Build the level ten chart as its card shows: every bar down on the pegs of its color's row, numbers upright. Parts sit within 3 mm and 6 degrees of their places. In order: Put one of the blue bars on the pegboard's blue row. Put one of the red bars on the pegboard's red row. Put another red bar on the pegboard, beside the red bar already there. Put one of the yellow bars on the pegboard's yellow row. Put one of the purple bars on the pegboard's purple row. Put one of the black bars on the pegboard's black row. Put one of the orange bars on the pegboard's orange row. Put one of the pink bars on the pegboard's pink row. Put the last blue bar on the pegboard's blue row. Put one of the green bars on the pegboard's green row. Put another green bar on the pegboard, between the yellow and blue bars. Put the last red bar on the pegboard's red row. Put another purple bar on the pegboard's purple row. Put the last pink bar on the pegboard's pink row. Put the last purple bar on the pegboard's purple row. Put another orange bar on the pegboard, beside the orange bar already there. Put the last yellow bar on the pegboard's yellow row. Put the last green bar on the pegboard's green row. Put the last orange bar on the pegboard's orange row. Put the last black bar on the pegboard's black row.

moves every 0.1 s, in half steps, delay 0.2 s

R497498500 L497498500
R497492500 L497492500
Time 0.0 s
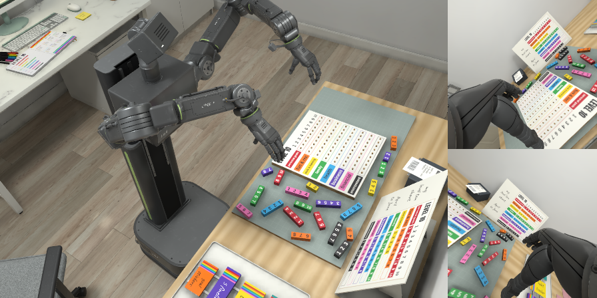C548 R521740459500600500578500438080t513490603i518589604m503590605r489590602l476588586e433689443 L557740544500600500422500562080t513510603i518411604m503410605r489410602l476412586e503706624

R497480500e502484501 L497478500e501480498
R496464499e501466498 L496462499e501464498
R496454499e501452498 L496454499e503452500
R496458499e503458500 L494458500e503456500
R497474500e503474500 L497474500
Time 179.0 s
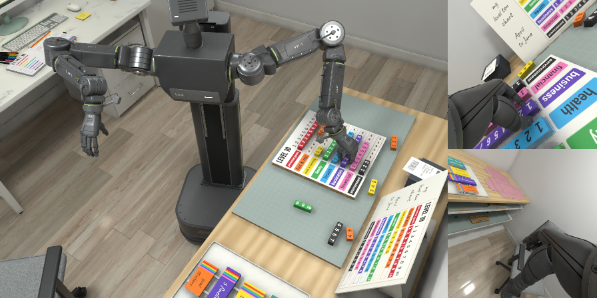C548 R379756489500600500479500402080t513490603i518589604m503590605r489590602l476588586e334716570 L598811502500600500417500555010t513476605i513445606m506463558r492469553l483467547e584719573

Lt500503500
Lt500503500i500497500
L499500502t500503500
Lt500504500i500497500
L499498502i499496500
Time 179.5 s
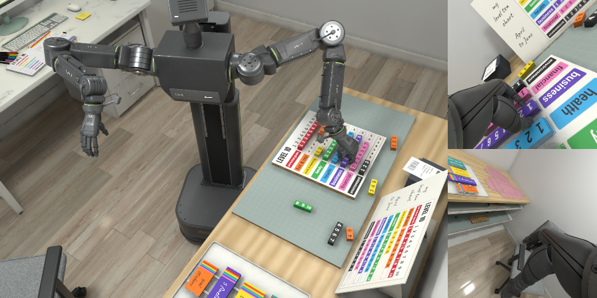C548 R378756489500600500479500402080t513490603i518589604m503590605r489590602l476588586e334716570 L598811502500600500417500555011t513478604i513444605m506463558r492469553l483467547e584719573

L499496502
L499492502t500505500
L499488502t500505501
L502476501
L502464501t500500501i500501500
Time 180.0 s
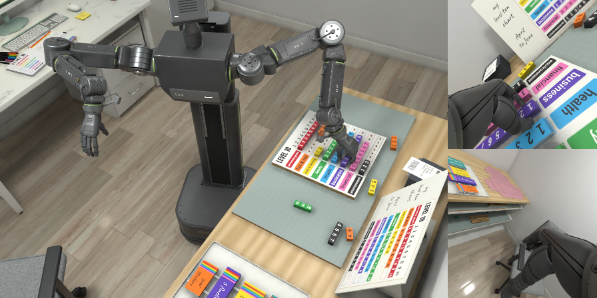C548 R379756489500600500479500402080t513490603i518589604m503590605r489590602l476588586e334716570 L598809502500600500417500555017t513482604i512441605m506463558r492469553l483467547e583718573

L500450503t500497500m500500501e486478522
L499444502m500500502r500499501l500500501
L499448502m500501503
L499460502l500500501
L499478502m500500502r500499501l500500501
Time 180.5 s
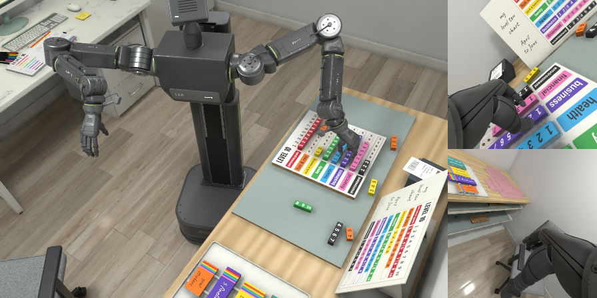C548 R379756489500600500479500402080t513490603i518589604m503590605r489590602l476588586e334716570 L598800502500600500417500555015t513480605i512442605m506463559r492468554l482467548e581713577

Lm500500502l500500501
Ll500500501
L500498500r500499501l500500501
hold
hold
Lr500499500
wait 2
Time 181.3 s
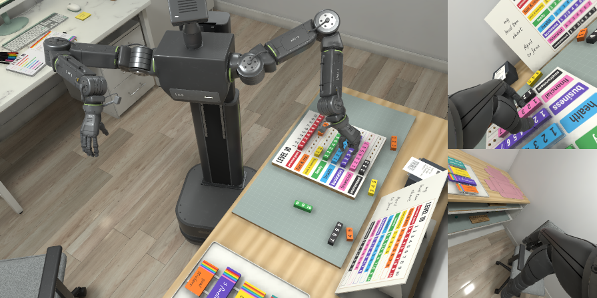C548 R379756489500600500479500402080t513490603i518589604m503590605r489590602l476588586e334716570 L598797502500600500417500555014t513480605i512442605m506464562r492466555l482467549e580711578

L502500501
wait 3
R499498502 L499498502
R499488502e500488500 L499488502e502490501
R499470502e500470500 L499470502e502474501
R500454503e500454500 L500454500e500456500
R500450503e500450500 L500450500e500450500
R500456503e500454500 L499456502e501456498
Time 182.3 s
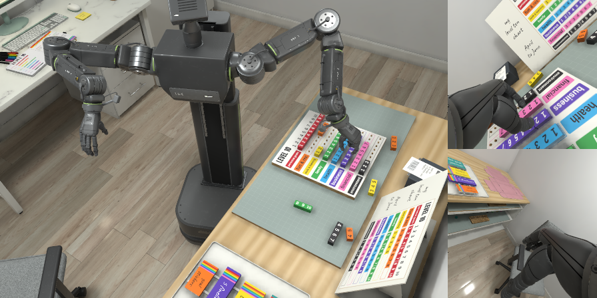C548 R378752489500600500479500402080t513490603i518589604m503590605r489590602l476588586e334711570 L598793502500600500417500555014t513480605i512442605m506464562r492466555l482467549e580708578

R500470500 L500470503e500470500
Le500486500
hold
hold
B502500500
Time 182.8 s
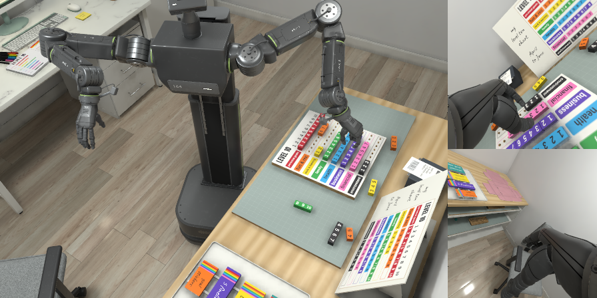C548 R379746489500600500479500402080t513490603i518589604m503590605r489590602l476588586e334705569 L598787502500600500417500555014t513480605i512442605m506464562r492466555l482467549e580702578

B511498500
R499500502 B524497500
B533495500
B531496500
B520497500
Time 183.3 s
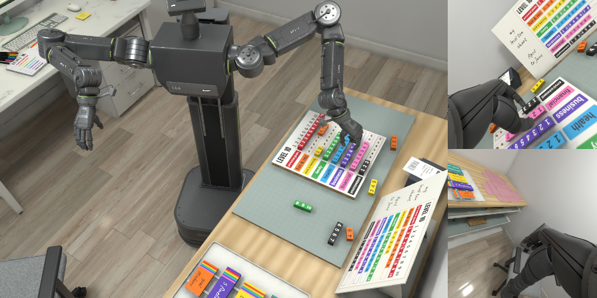C548 R375746480500600500479500402080t513490603i518589604m503590605r489590602l476588586e331705562 L594787493500600500417500555014t513480605i512442605m506464562r492466555l482467549e577702570

hold
hold
hold
L500500500
hold
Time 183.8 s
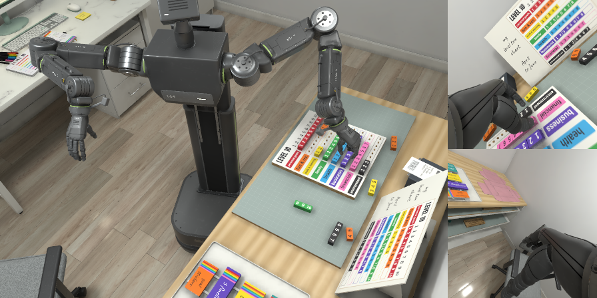C548 R374746478500600500479499402080t513490603i518589604m503590605r489590602l476588586e329706557 L594787491500600500417500555014t513480605i512442605m506464562r492466555l482467549e575701566

hold
hold
hold
Lt500501500i500499500
L500500494500498500500t500502500i500498500
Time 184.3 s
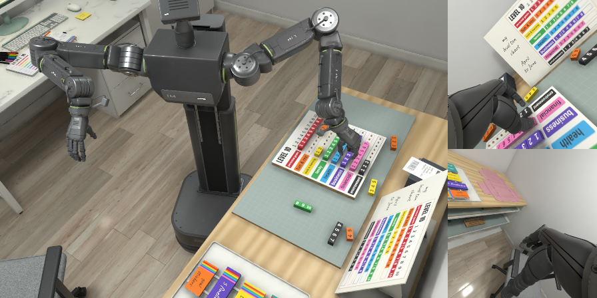C548 R374746476500600500479500402080t513490603i518589604m503590605r489590602l476588586e329705557 L593787489500600500417500555014t513480605i512442605m506464562r492466555l482467549e576702566

L497506479498496499500
L495514441498488499500
L492526404498480499500t500501500
L490534372500472500500
L487538356500470500500
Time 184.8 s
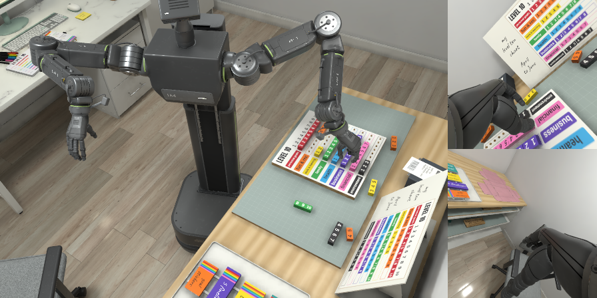C548 R374746477500600500479500402080t513490603i518589604m503590605r489590602l476588586e329705557 L593789481500600500413500550017t513482605i512440605m506464562r492466555l482467549e579706557

L485538347500468500500
L484538345498468499500
L484538348498466499500
L484536354498468499500
L486532371498472499500
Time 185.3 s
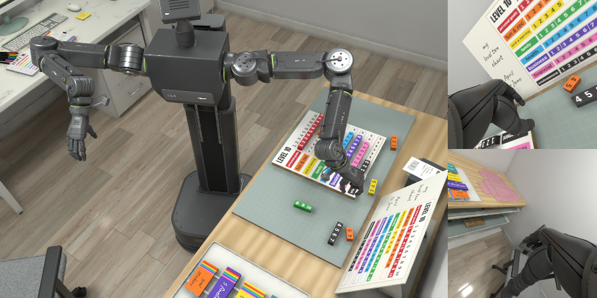C548 R374746476500600500479500402080t513490603i518589604m503590605r489590602l476588586e329705557 L590798448499600500404499528017t513482605i512440605m506464562r492466555l482467549e583722523

L488526396498478499500
L491516433498484499500
L497508463
hold
hold
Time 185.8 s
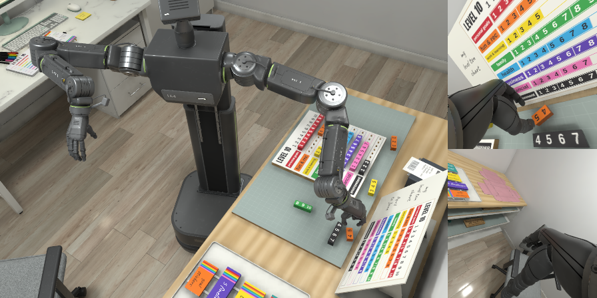C548 R374746476500600500479500402080t513490603i518589604m503590605r489590602l476588586e329706557 L588804427499600501401499512017t513482605i512440605m506464562r492466555l482467549e574732501

hold
hold
L499518502
L499538502
L497550503498500499500e489514483
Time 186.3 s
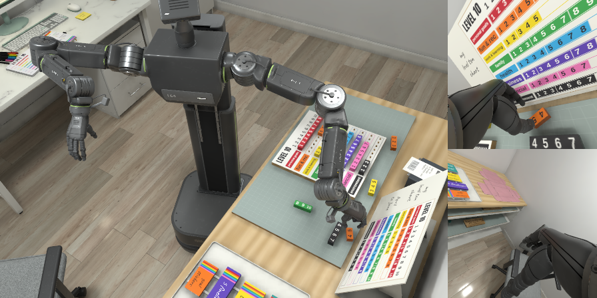C548 R374746476500600500479500402080t513490603i518589604m503590605r489590602l476588586e329706557 L588805427500600500401500512017t513482605i512440605m506464562r492466555l482467549e574733500

L497546500
L499536502
L499526502
hold
hold
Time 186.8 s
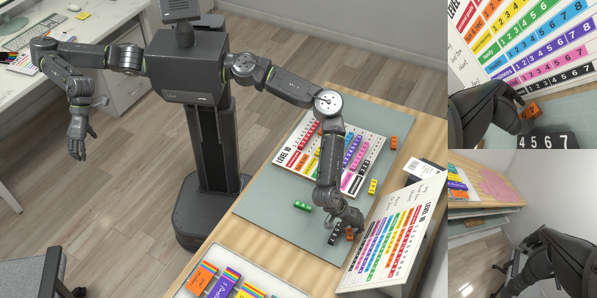C548 R374746476500600500479500402080t513490603i518589604m503590605r489590602l476588586e329706557 L588814426500600500401500512017t513482605i512440605m506464562r492466555l482467549e572735498

L500500503
hold
L500498503
hold
hold
hold
L499496502
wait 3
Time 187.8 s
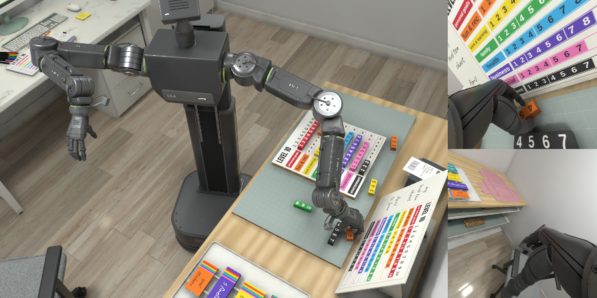C548 R374746476500600500479500402080t513490603i518589604m503590605r489590602l476588586e329706557 L588815427500600499401500512017t513482605i512440605m506464562r492466555l482467549e571736497

L499500502t500496500i500502500
L499502502t500494500i500504500
hold
L499502502t500495500i500504500
Lt500496500i500504500
Li500504500
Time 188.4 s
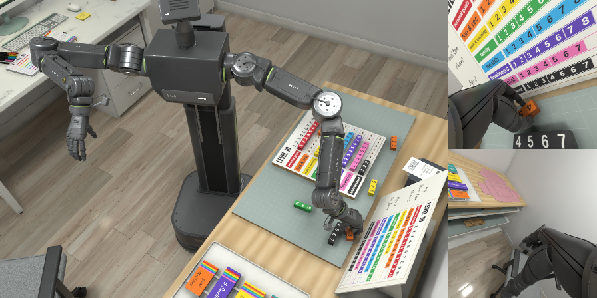C548 R374746476500600500479500402080t513490603i518589604m503590605r489590602l476588586e329706557 L588815426500600499401500512009t513476605i513444605m506464562r492466555l482467549e571736497

Lt500498499i500502499
Lt500494498i501506498m500500499r500500499l500500499
Lt500492497i501507498m500500497r500500497l500500498
Lr500502500
Lt501493498r500502499
Li501507498
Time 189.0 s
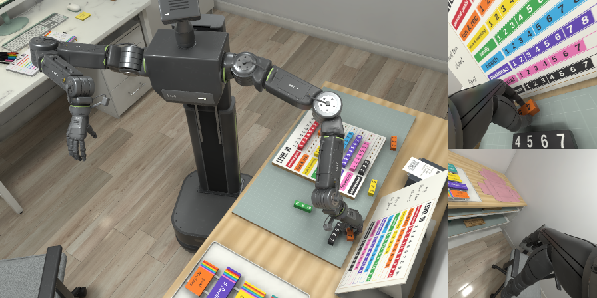C548 R374746476500600500479500402080t513490603i518589604m503590605r489590602l476588586e329706557 L588815426500600499401500512006t512474604i513445605m506464560r492467553l482467548e571736497

Lr500502499
hold
hold
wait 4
L499476504
L499452504
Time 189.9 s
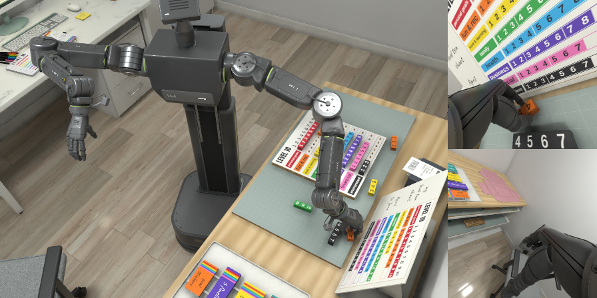C548 R374746476500600500479500402080t513490603i518589604m503590605r489590602l476588586e329706557 L588815426500600499401500512006t513474604i513445605m506464559r492470553l482467548e571736497

L498436512500502500500
L496436523500504500500
L493452562501508498500
L490470602500512500500
L487488637502516501500
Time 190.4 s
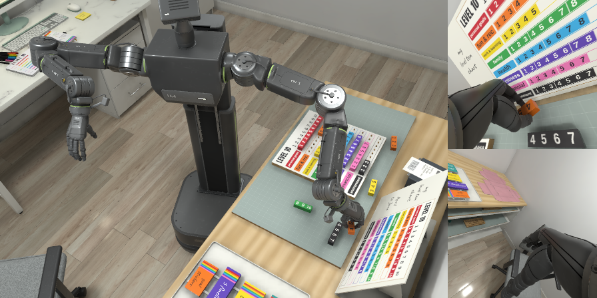C548 R374746476500600500479500402080t513490603i518589604m503590605r489590602l476588586e329706557 L587804430500600499401501514006t513474604i513445605m506464559r492470553l482467548e576731504

L484496656502518501500
L482498665502520501500
L482500665502520501500e517438626
L482500668502518501500e504440623
L481500666503518503500e494436623
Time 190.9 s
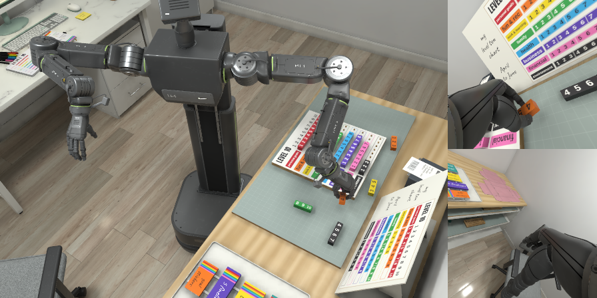C548 R374746476500600500479500402080t513490603i518589604m503590605r489590602l476588586e329706557 L584803466501600499404501529006t513474604i513445605m506464559r492470553l482467548e583719530

L482500668503518503500e482432618
L482500665502520501500e472432612
L483502666502520501500e462432611
L481502666502520501500
L482504665502520501500e447436594
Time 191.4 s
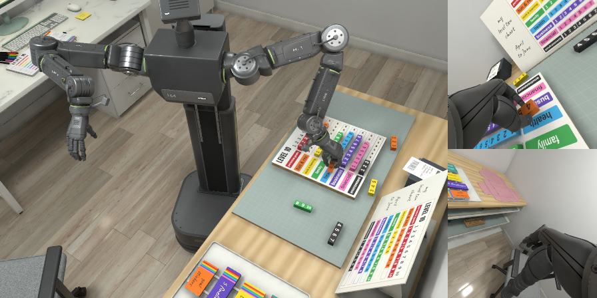C548 R374746476500600500479500402080t513490603i518589604m503590605r489590602l476588586e329705557 L581803498501600499409501541006t513474604i513445605m506464559r492470553l482467548e580705555

L483506661502518501500e450436565
L484510641502516501500e463446534
L486510613503512503500e476462516
L492510574502508501500e489478504
L497506541502506501500e497488495
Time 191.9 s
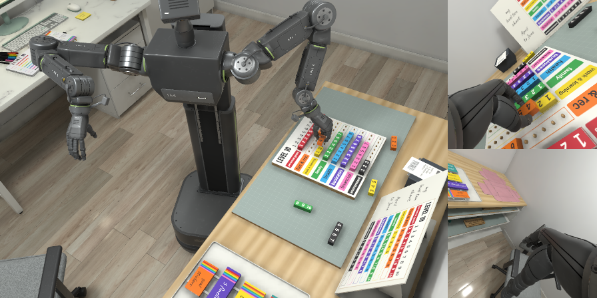C548 R374746477500600500479500402080t513490603i518589604m503590605r489590602l476588586e329705557 L577804530501600499415501553006t513474604i513445605m506464559r492470553l482467548e570693570

L499504517
hold
hold
hold
hold
